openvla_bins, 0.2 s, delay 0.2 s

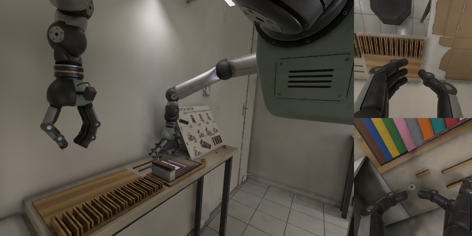R -37 192 930, -4 99 13, -86 3 -51, 19, tips 0 -19 129, 23 102 130, 0 17 130, -23 103 129. L -254 55 428, -4 99 14, -63 9 -77, 21, tips 0 20 144, 23 -19 147, 0 -19 147, -23 -18 146. Base. Camera 1166, 5 -99 -14

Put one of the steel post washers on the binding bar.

129 131 128 128 131 128 37 128 128 128 128 128 128 128 128 128 128 128 128 128 128 128 128 128 128 44 128 128 128 128 128 128 128 128 128 128 128 128 128 128 128
